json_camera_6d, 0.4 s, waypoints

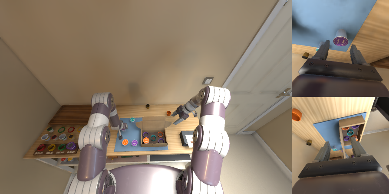R 229 178 804, -46 65 61, 2 69 -72, 66. L -210 273 905, -1 35 94, -100 2 -2, 66. Base. Camera 902, 0 -72 -69
{"right": {"position": [0.229, 0.178, 0.804], "rotation": [0.888, 0.322, 0.329, 0.018, 0.691, -0.723], "gripper": 0.066}, "left": {"position": [-0.210, 0.273, 0.905], "rotation": [0.024, 0.935, -0.353, -1.000, 0.017, -0.021], "gripper": 0.066}, "base": [0.000, 0.000, 0.000]}

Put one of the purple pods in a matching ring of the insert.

{"right": {"position": [0.229, 0.178, 0.804], "rotation": [0.887, 0.323, 0.330, 0.018, 0.690, -0.723], "gripper": 0.066}, "left": {"position": [-0.209, 0.288, 0.922], "rotation": [0.021, 0.933, -0.359, -1.000, 0.015, -0.020], "gripper": 0.066}, "base": [0.000, 0.000, 0.000]}
